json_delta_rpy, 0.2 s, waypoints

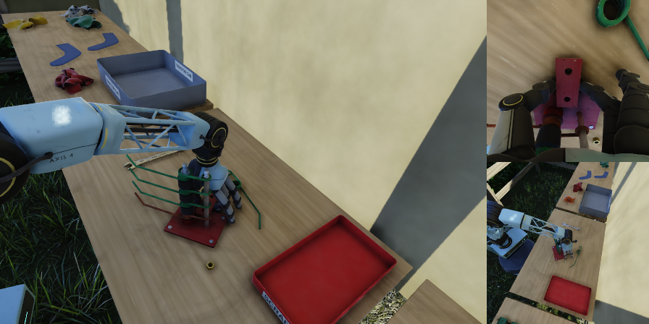R 687 312 25, 2 2 -100, 78 -62 0, 43, tips 0 -34 176, 30 94 176, 0 32 178, -30 95 176. Base. Camera 535 -294 716, 30 71 -64, 94 -33 9

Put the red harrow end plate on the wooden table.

{"arm": {"position": {"x": 0.0, "y": 0.2, "z": 7.7}, "grip": 0.39, "thumb": {"thumb_x": 0.0, "thumb_y": -8.9, "thumb_z": 0.0}, "index": {"index_x": 0.0, "index_y": 15.5, "index_z": -8.0}, "middle": {"middle_x": 0.0, "middle_y": 8.6, "middle_z": 0.0}, "ring": {"ring_x": 0.0, "ring_y": 15.5, "ring_z": -8.0}}}
